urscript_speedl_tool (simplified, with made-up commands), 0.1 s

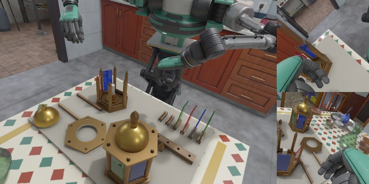R -226 270 721, 25 96 -9, 3 -10 -99, 30, tips 15 24 124, 21 69 126, 4 69 125, -12 70 122, -28 72 109. L 137 331 507, -3 100 1, 73 3 -68, 23, tips 15 -28 125, 24 -65 125, 6 -66 125, -10 -40 66, -22 -39 59. Base. Camera 515, 6 60 80, 99 -10 0

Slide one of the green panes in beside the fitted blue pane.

right: speedl(in_tool([0.000, 0.000, 0.000, 0.00, 0.00, 0.00]), a=5)
right: rq_move(176)
right: set_thumb([0.000, 0.000, 0.000])
right: set_index([0.000, 0.000, 0.000])
right: set_middle([0.000, 0.000, 0.000])
right: set_ring([0.000, 0.000, 0.000])
right: set_little([0.000, 0.000, 0.000])
left: speedl(in_tool([0.038, 0.211, 0.008, -0.04, 0.00, -0.38]), a=5)
left: rq_move(196)
left: set_thumb([0.000, 0.000, 0.000])
left: set_index([0.000, 0.000, 0.000])
left: set_middle([0.000, 0.000, 0.000])
left: set_ring([0.000, 0.000, 0.000])
left: set_little([0.000, 0.000, 0.000])
set_base([0.000, 0.000, 0.00])
